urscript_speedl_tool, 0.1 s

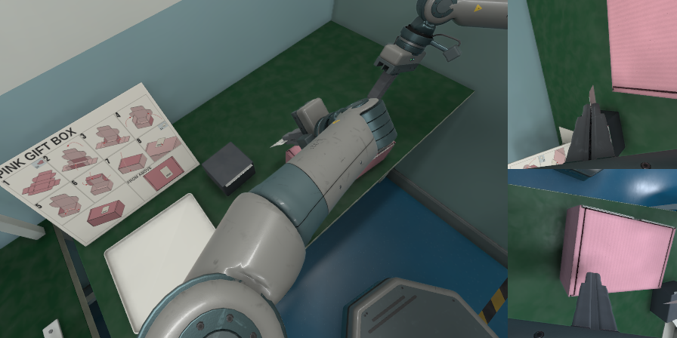R 255 546 476, -35 91 -24, -75 -42 -50, 0. L 31 505 361, -39 77 51, 47 64 -61, 0. Base. Camera 1441, -10 87 48, 99 12 0

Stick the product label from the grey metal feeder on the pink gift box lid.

speedl(in_tool([0.000, 0.000, 0.000, 0.00, 0.00, 0.00]), a=5) # right
rq_move(255) # right
speedl(in_tool([0.252, 0.091, -0.070, 0.01, 0.03, 0.05]), a=5) # left
rq_move(255) # left
set_base([0.000, 0.000, 0.00])
